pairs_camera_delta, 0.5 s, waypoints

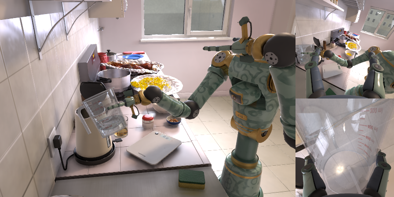R -141 36 807, -94 30 -18, 18 -5 -98, 83, tips 0 -56 92, 0 55 93. L 195 -144 593, -41 -28 87, 89 -32 32, 83, tips 0 50 96, 0 -49 97. Camera 1531, -1 -92 -39

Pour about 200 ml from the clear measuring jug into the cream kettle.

R: position x=+0 y=-1 z=+0 rotation rx=+0.0 ry=+0.0 rz=+0.0 thumb thumb_x=+0 thumb_y=+43 thumb_z=+5 index index_x=+0 index_y=-60 index_z=-3 | L: position x=+0 y=+0 z=+0 rotation rx=-0.1 ry=+0.0 rz=+0.0
